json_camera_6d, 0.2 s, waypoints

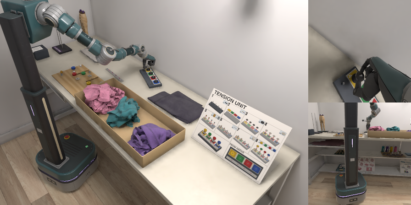R -43 -266 1981, 0 80 59, 72 -41 56, 14, tips 17 27 106, 17 67 107, 6 45 63, -10 43 56, -22 42 51. Base. Camera 1827, 0 -80 -60
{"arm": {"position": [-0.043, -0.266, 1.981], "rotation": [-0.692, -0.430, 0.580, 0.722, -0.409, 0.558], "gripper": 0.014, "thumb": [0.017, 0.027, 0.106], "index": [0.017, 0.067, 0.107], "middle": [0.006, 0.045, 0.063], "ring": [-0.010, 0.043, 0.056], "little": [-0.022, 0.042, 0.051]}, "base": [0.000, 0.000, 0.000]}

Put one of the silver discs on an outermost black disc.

{"arm": {"position": [-0.043, -0.263, 1.984], "rotation": [-0.691, -0.430, 0.580, 0.723, -0.409, 0.557], "gripper": 0.000, "thumb": [0.017, 0.034, 0.104], "index": [0.018, 0.060, 0.105], "middle": [0.006, 0.045, 0.063], "ring": [-0.010, 0.044, 0.055], "little": [-0.022, 0.042, 0.051]}, "base": [0.000, 0.000, 0.000]}
